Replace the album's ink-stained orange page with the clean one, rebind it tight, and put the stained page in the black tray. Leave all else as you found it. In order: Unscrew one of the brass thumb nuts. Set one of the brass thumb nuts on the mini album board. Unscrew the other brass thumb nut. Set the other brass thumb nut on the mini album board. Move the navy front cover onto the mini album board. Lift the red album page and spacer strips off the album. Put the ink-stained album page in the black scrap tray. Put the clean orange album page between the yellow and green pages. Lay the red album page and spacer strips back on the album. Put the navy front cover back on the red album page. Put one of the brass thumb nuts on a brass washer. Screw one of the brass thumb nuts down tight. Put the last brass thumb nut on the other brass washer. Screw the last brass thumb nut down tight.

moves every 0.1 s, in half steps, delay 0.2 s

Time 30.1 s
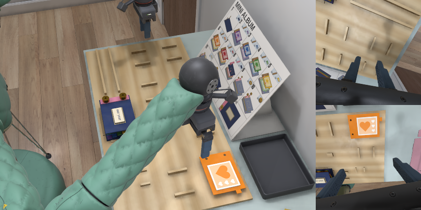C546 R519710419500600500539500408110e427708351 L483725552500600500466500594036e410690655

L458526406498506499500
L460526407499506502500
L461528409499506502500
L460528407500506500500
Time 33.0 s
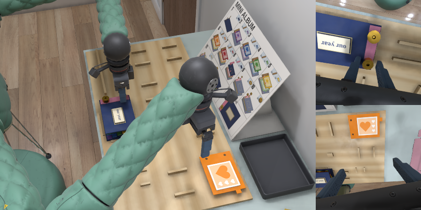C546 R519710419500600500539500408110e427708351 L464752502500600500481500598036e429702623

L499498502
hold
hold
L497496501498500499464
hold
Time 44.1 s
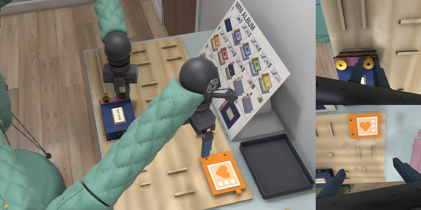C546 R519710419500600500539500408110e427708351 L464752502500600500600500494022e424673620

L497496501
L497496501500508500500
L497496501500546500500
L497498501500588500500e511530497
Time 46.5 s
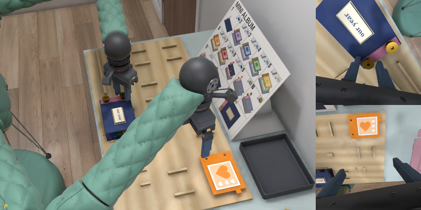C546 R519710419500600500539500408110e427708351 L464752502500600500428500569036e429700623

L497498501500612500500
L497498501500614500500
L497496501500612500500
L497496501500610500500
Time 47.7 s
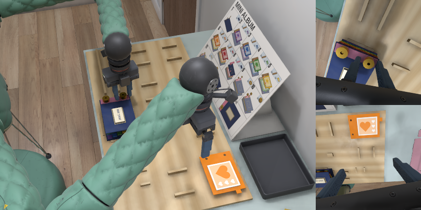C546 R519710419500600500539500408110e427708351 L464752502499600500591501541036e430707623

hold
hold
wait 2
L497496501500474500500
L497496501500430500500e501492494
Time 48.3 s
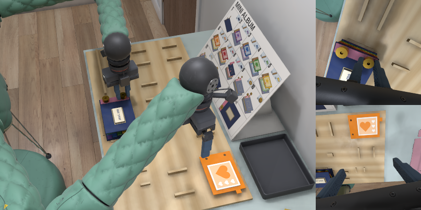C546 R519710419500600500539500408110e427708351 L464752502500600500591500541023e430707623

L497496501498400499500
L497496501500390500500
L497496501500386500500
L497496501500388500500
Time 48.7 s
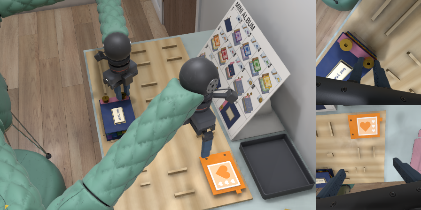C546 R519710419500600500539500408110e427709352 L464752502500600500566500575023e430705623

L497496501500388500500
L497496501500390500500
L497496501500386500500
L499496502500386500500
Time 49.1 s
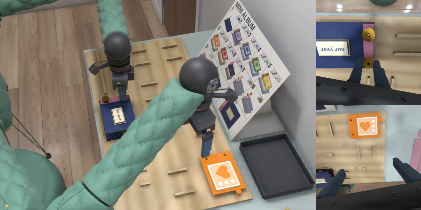C546 R519710419500600500539500408110e427709352 L464752502500600500489500599023e429702623

L497496501501388498500
L497496501501386498500
L497496501500388500500
L497496501500386500500
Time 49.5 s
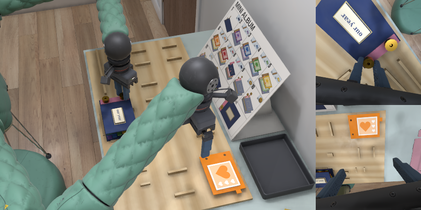C546 R519710419500600500539500408110e427709352 L464752502500600500419500558023e429699623

L497496501500386500500
L497496501500388500500e501480491
L499496502500388500500
L499496502500386500500
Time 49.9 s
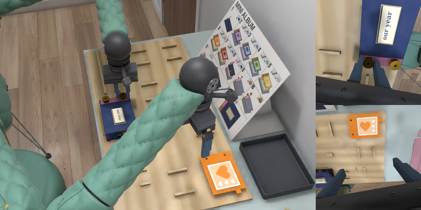C546 R519710419500600500539500408110e427709352 L464752502500600500401500489023e428695623

L497496501500386500500
L497496501500388500500
L499496502500386500500
L499496502500386500500
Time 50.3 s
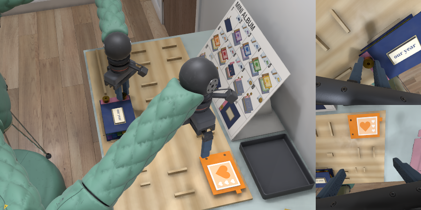C546 R519710419500600500539500408110e427708351 L464752502500600500449500414023e428690623

L499496502501388498500
L499496502501388498500
L498496503500388500500
L498496503500388500500e498470485
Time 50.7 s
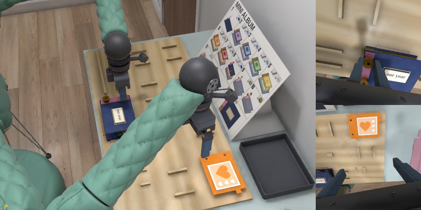C546 R519710419500600500539500408110e427708351 L464752501500600500530500405023e427684622

L498496503500386500500
L499496502502388501500
L499496502502414501500
L497496501500456500500
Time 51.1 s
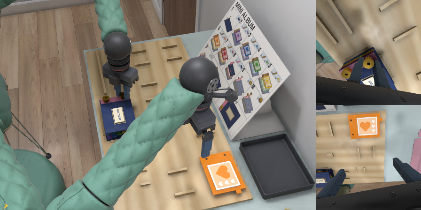C546 R519710419500600500539500408110e427708351 L464752502500600499591500458023e425676621

hold
hold
hold
L496496502500500500514
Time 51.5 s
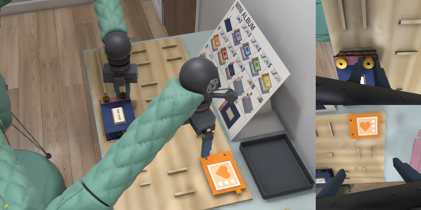C546 R519710419500600500539500408110e427708351 L464752502500600500600500496023e424672620

L496496502500500500513
hold
L497496501
hold
hold
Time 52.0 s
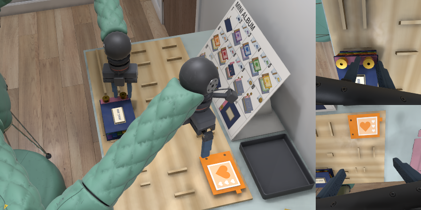C546 R519710419500600500539500408110e427708351 L464752502500600500600500496036e424672620

L497498501500526500500
L497498501500570500500
L499496502500600500500
L499498502500612500500
L497498501500612500500
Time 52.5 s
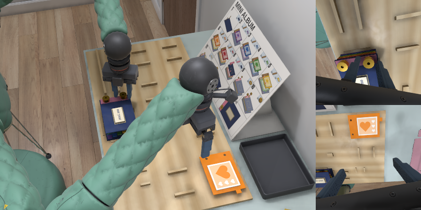C546 R519710419500600500539500408110e427708351 L464752502500600500597500474036e425675620

L496498500500612500500
L497496501498612499500
L497496501498612499500
L497498501498614499500
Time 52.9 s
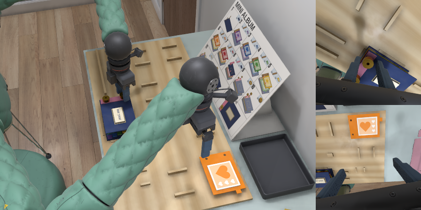C546 R519710419500600500539500408110e427708351 L464752502499600500554501416036e426683621

L497498501501612498500e509528493
L499498502501612498500
L497496501500614500500
L497498501500612500500
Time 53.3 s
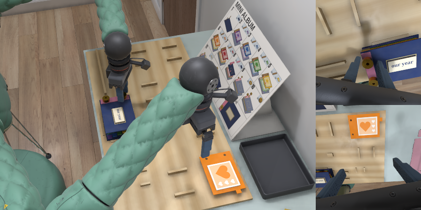C546 R519710419500600500539500408110e427708351 L464752502500600500466500406036e428689622

L497496501500612500500
L496498502500612500500
L497498501500612500500
L499496502500610500500
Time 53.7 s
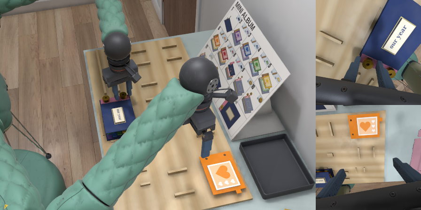C546 R519710419500600500539500408110e427708351 L464752502500600500407500463036e428694623

L497496501500612500500
L497498501500612500500
L497498501500612500500
L497496501500614500500
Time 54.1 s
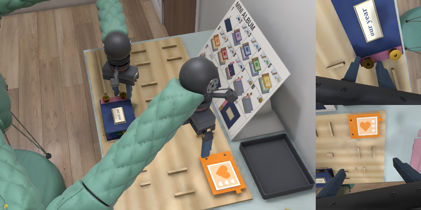C546 R519710419500600500539500408110e427708351 L464752502500600500410500543036e429699623

L497498501500612500500e505518491
L497498501500612500500
L497496501500612500500
L497496501500612500500
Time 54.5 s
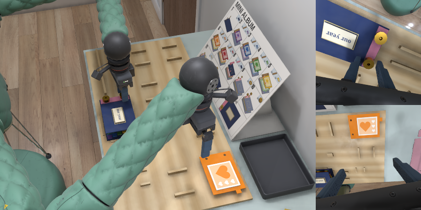C546 R519710419500600500539500408110e427708351 L464752502500600500471500596036e429702623

L497496501500612500500
L499498502500614500500
L499498502500612500500
L497498501500586500500
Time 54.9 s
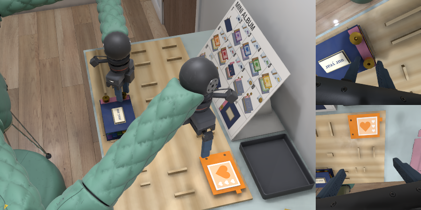C546 R519710419500600500539500408110e427708351 L464752502500600500551500586036e430705623

L497496501500546500500
L497496501
hold
hold
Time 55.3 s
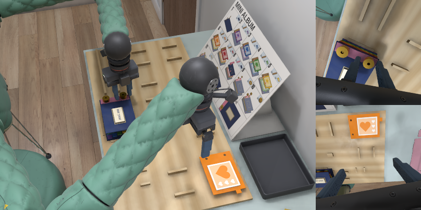C546 R519710419500600500539500408110e427708351 L464752502500600500591500542036e430707623

L497496501500498500463
hold
hold
hold
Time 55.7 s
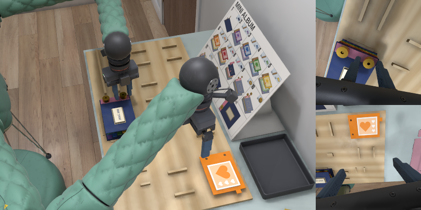C546 R519710419500600500539500408110e427708351 L464752502500600500591500542036e430707623

hold
hold
hold
hold
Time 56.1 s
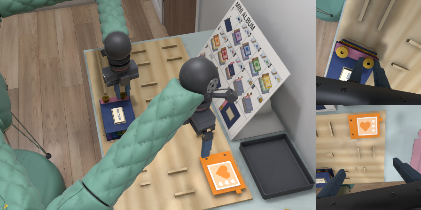C546 R519710419500600500539500408110e427708351 L464752502500600500591500542023e430707623

L497498501500476500500
L497498501501432498500
L497498501501400498500
L497498501500388500500
L497498501500386500500
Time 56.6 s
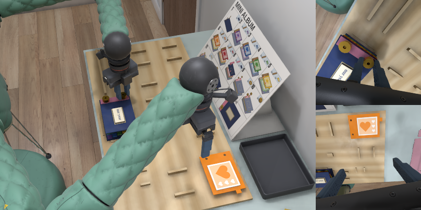C546 R519710419500600500539500408110e427708351 L464752502500600500573500568023e430706623

L497498501500388500500e501488494
L497498501500388500500
L497498501500388500500
L497498501500388500500
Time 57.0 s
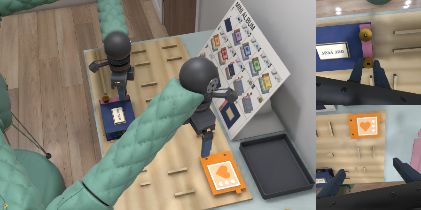C546 R519710419500600500539500408110e427708351 L464752502500600500498500600023e430703623

L497498501500386500500
L498496499500388500500
L498496499500388500500
L497496501500388500500
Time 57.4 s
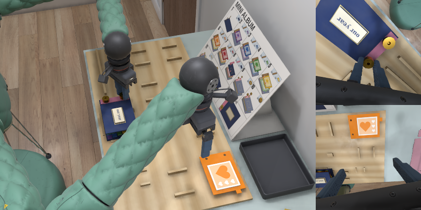C546 R519710419500600500539500408110e427708351 L464752502500600500425500566023e429700623

L497496501500386500500
L497496501500388500500
L497496501500388500500e500480493
L497496501500388500500
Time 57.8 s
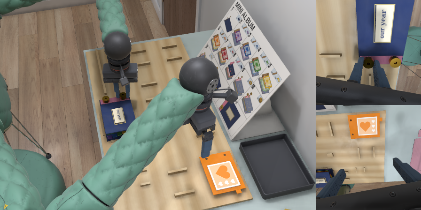C546 R519710419500600500539500408110e427708351 L464752502500600500401500489023e429697623

L497496501500386500500
L497496501500388500500
L499496502500388500500
L499496502500388500500
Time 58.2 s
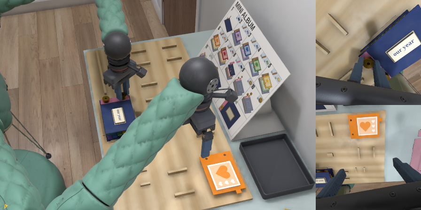C546 R519710419500600500539500408110e427708351 L464752502500600500441500419023e428691623

L499496502500386500500
L499496502500388500500
L498496503500388500500
L498496503502390501500e498468485
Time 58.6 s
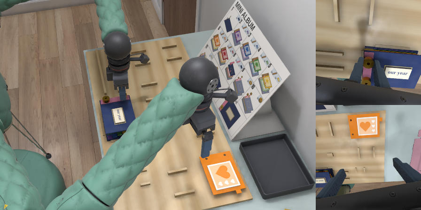C546 R519710419500600500539500408110e427708351 L464752502500600499521500402023e427686622

L498496503502386501500
L497496501501386498500
L497496501501388498500
L497496501500412500500
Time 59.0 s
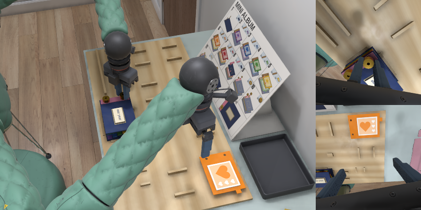C546 R519710419500600500539500408110e427708351 L464751502500600500586500448023e425678621

L499496502500456500500
hold
hold
L497496501500500500514
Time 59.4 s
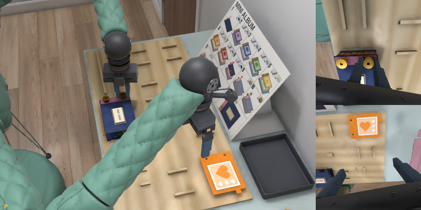C546 R519710419500600500539500408110e427708351 L464751502500600500600500496023e424673620

hold
hold
hold
L497498501500508500500
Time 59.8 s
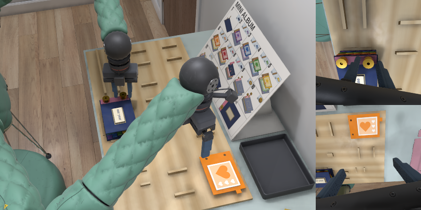C546 R519710419500600500539500408110e427708351 L464751502500600500600500497037e424672620

L497498501500546500500
L497498501500588500500
L496498502500608500500
L498498503500612500500
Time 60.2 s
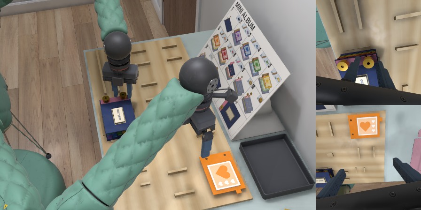C546 R519710419500600500539500408110e427708351 L464751502500600500599500483037e424674620

L497498501500614500500
L497498501498614499500
L497498501498614499500
L497498501500612500500
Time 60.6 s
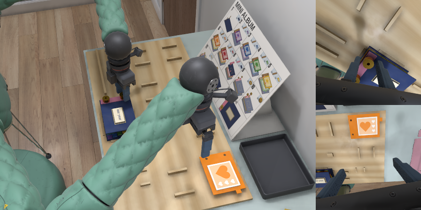C546 R519710419500600500539500408110e427708351 L464751502499600500546500411037e426682621

L497496501501612498500
L497496501498612499500
L497498501500614500500
L499498502500614500500
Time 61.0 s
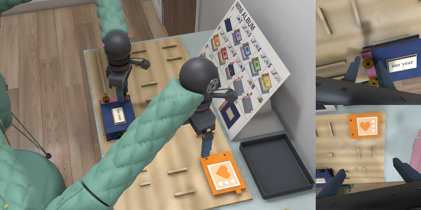C546 R519710419500600500539500408110e427708351 L464751502500600500466500406037e428688622

L497498501500610500500
L497498501500612500500
L497496501498614499500e506524494
L497496501500612500500
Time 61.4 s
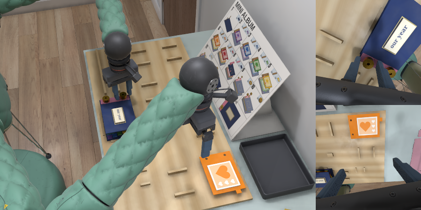C546 R519710419500600500539500408110e427708351 L464752502500600500408500462037e428694623

L497498501500612500500
L497498501500612500500
L499498502500612500500
L497496501500610500500
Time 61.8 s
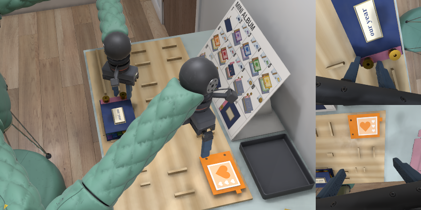C546 R519710419500600500539500408110e427708351 L464752502500600500410500543037e429698623

L497498501500612500500
L497498501500612500500
L497498501500614500500
L497496501500612500500
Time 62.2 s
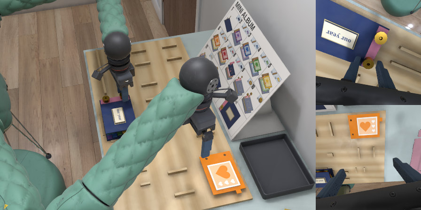C546 R519710419500600500539500408110e427708351 L464752502500600500470500595037e429702623

L497496501500610500500
L497498501500602500500
L497498501500566500500
L497498501500526500500
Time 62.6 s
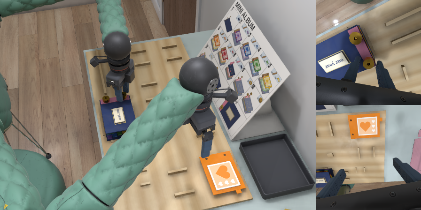C546 R519710419500600500539500408110e427708351 L464752502500600500549500587037e430705623

hold
hold
L497496501500500500463
hold
hold
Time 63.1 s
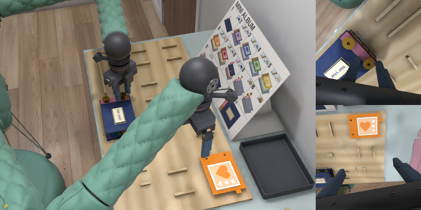C546 R519710419500600500539500408110e427708351 L464752502500600500566500575037e430706623

hold
L499498502500492500500
L499498502500454500500
L497496501500414500500
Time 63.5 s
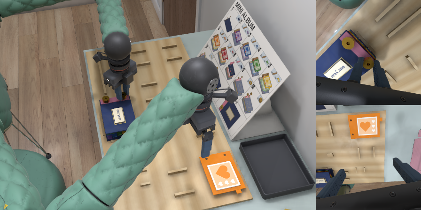C546 R519710419500600500539500408110e427708351 L464752502500600500566500576023e430706623

L497496501501394498500e501488494
L497496501501390498500
L497496501500392500500
L499496502500390500500
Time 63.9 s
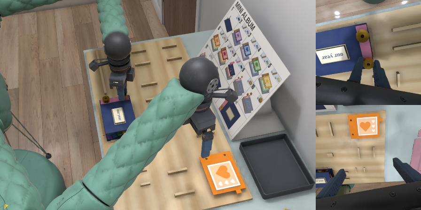C546 R519710419500600500539500408110e427708351 L464752502500600500509500600023e430704623

L499496502500388500500
L497496501500388500500
L497496501501388498500
L497496501500388500500e502482489
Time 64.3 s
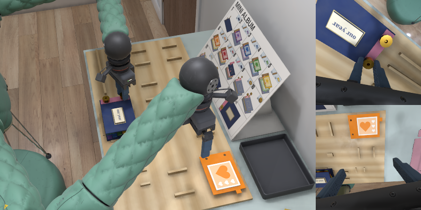C546 R519710419500600500539500408110e427708351 L464752502500600500434500575023e429701623

L496496502500390500500
L496496502500390500500
L497496501500390500500
L499496502500388500500
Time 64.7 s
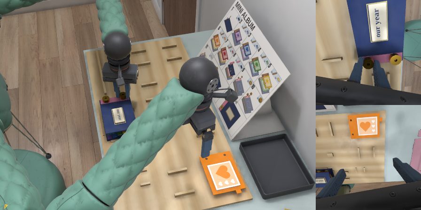C546 R519710419500600500539500408110e427708351 L464752502500600500400500503023e429697623

L499496502500390500500
L497496501500390500500
L497496501500390500500
L497496501500390500500
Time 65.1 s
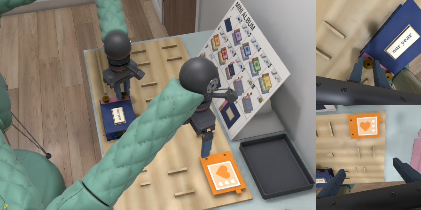C546 R519710419500600500539500408110e427708351 L464752502500600500430500429023e428693623

L497496501500388500500
L497496501500392500500e499474486
L497496501500390500500
L497496501500396500500
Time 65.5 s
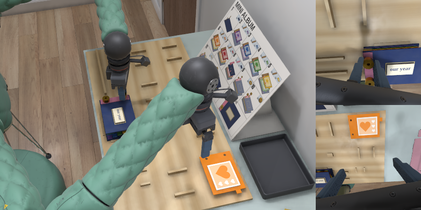C546 R519710419500600500539500408110e427708351 L464752502500600500503500400023e427688623

L497492501500436500500
L497488501500476500500
L497490501500496500500
hold
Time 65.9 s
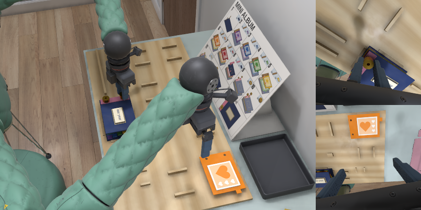C546 R519710419500600500539500408110e427708351 L464751502500600500558500419023e426681622

hold
L497492501
L500488500500504500500
L517482499500526500500
L539478493500552500500
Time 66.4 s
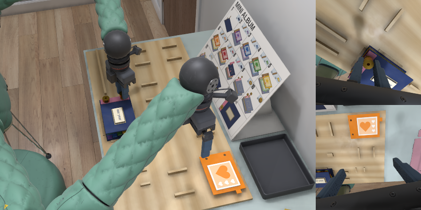C546 R519710419500600500539500408110e427708351 L464750502500600500560500420023e426681622

L565484488500572500500
L586492484498584499500
L596498483498590499500
L597498481499592497500
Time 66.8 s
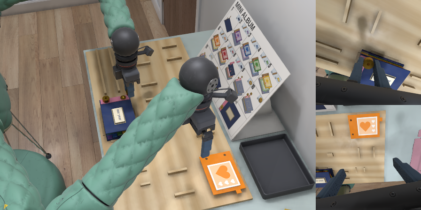C546 R519710419500600500539500408110e427708351 L473747500499600500529500404023e428683618

L595498482499590497500
L591500484499588497500
L565520488499584497500
L536544494499578497500
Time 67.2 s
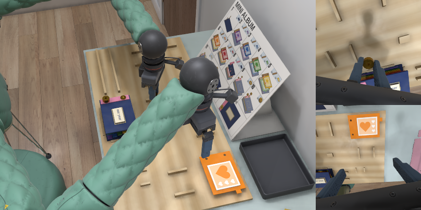C546 R519710419500600500539500408110e427708351 L494747496499600500464500407023e433691607

L512554500499564497500
L502546501501550498500
L496528500500530500500
L496510500
